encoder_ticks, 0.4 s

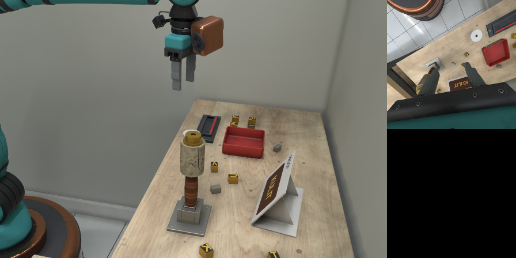R joints 16 0 87 1 92 20, 636 -163 295, 0 1 -100, 58 81 1, 60. Camera 510 -1026 614, 16 87 -46, 99 -16 3
2230,2052,3041,2054,3097,2272,60

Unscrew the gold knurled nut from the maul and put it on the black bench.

2342,2098,3000,2049,3095,2286,60
